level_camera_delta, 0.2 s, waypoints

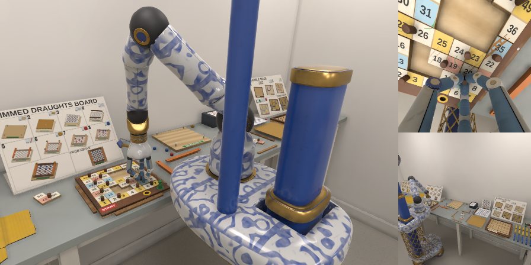R -203 508 831, 0 100 0, 82 0 57, 6, tips 0 -10 145, 9 5 146, -11 6 146. Base. Camera 542, 1 36 93, 100 -3 0

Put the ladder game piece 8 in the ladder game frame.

R499502500500500500494t500512494i486492491m514492492 B500500500
